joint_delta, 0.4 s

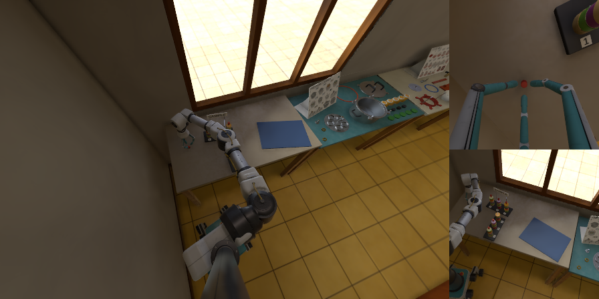R joints 78 18 -84 39 -99 82 8, 710 -135 50, 0 0 -100, -98 -22 0, 33, tips 0 -23 199, 20 11 200, -20 12 200. Torso joints 445. Base. Camera 37 -42 1092, 40 -26 -88, -55 -83 0

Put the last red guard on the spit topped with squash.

R479490497481496476493486t500507499i491495498m509495498 B500500500
